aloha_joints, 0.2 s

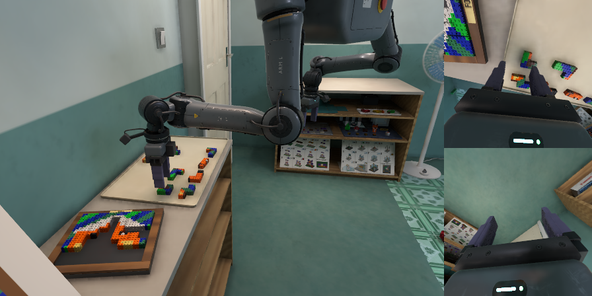R joints -18 43 0 107 -82 -50 96, 267 -379 29, 0 0 -100, 0 100 0, 94. L joints -16 3 28 111 51 -102 145, 245 479 69, 0 1 -100, 66 -75 -1, 51. Torso joints 502. Base. Camera -403 839 481, 67 -62 -40, -69 -72 -2
[-0.283, 0.050, 0.491, 1.938, 0.882, -1.787, 2.533, 0.55, -0.306, 0.743, -0.007, 1.868, -1.437, -0.866, 1.673, 1.00, 0.502, 0.000, 0.000, 0.000]

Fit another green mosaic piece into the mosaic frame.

[-0.263, 0.037, 0.436, 1.917, 0.888, -1.760, 2.556, 0.55, -0.308, 0.743, -0.006, 1.868, -1.435, -0.866, 1.671, 1.00, 0.502, 0.000, 0.000, 0.000]
